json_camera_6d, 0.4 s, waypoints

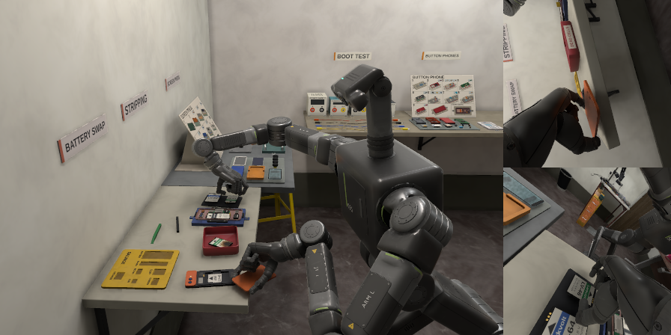R -75 109 1504, 0 93 36, 99 6 -15, 29, tips 15 16 107, 16 77 108, 6 44 74, -10 40 66, -22 39 60. L -19 299 1029, -63 72 -28, 63 28 -72, 41, tips 14 -9 124, 16 -84 126, 6 -45 63, -10 -43 56, -22 -42 51. Base. Camera 678, -1 -93 -37
{"right": {"position": [-0.075, 0.109, 1.504], "rotation": [0.161, -0.356, 0.920, 0.987, 0.057, -0.151], "gripper": 0.029, "thumb": [0.015, 0.016, 0.107], "index": [0.016, 0.077, 0.108], "middle": [0.006, 0.044, 0.074], "ring": [-0.010, 0.040, 0.066], "little": [-0.022, 0.039, 0.060]}, "left": {"position": [-0.019, 0.299, 1.029], "rotation": [0.441, 0.636, 0.633, 0.634, 0.278, -0.721], "gripper": 0.041, "thumb": [0.014, -0.009, 0.124], "index": [0.016, -0.084, 0.126], "middle": [0.006, -0.045, 0.063], "ring": [-0.010, -0.043, 0.056], "little": [-0.022, -0.042, 0.051]}, "base": [0.000, 0.000, 0.000]}

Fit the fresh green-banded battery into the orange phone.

{"right": {"position": [-0.075, 0.126, 1.512], "rotation": [0.170, -0.367, 0.915, 0.985, 0.058, -0.159], "gripper": 0.029, "thumb": [0.015, 0.016, 0.107], "index": [0.016, 0.078, 0.108], "middle": [0.006, 0.044, 0.074], "ring": [-0.010, 0.040, 0.066], "little": [-0.021, 0.039, 0.059]}, "left": {"position": [-0.020, 0.300, 1.029], "rotation": [0.441, 0.636, 0.633, 0.634, 0.278, -0.721], "gripper": 0.026, "thumb": [0.017, -0.041, 0.118], "index": [0.018, -0.052, 0.120], "middle": [0.006, -0.044, 0.064], "ring": [-0.011, -0.043, 0.056], "little": [-0.021, -0.041, 0.051]}, "base": [0.000, 0.000, 0.000]}
